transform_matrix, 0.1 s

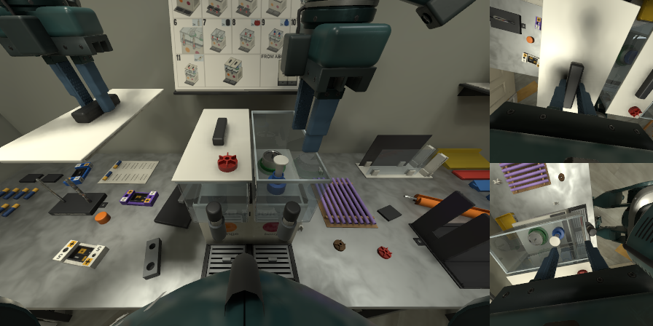R 324 -89 409, 0 -1 -100, -100 0 0, 51. L 395 256 423, 0 -1 -100, 0 -100 1, 21. Base. Head 0 41. Camera 114 0 533, 75 0 -66, 0 -100 0
right matrix: 0.002 -1.000 -0.001 0.324 -1.000 -0.002 -0.010 -0.089 0.010 0.001 -1.000 0.409; gripper: 0.051
left matrix: 1.000 0.001 0.000 0.395 0.001 -1.000 -0.013 0.256 0.000 0.013 -1.000 0.423; gripper: 0.021
base: 0.000 0.000 0.000
head: -0.002 0.721

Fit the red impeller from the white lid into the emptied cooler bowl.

right matrix: 0.003 -1.000 0.000 0.323 -1.000 -0.003 -0.003 -0.037 0.003 0.000 -1.000 0.420
left matrix: 1.000 0.000 0.000 0.395 0.000 -1.000 -0.013 0.256 0.000 0.013 -1.000 0.424; gripper: 0.000
head: 0.000 0.720
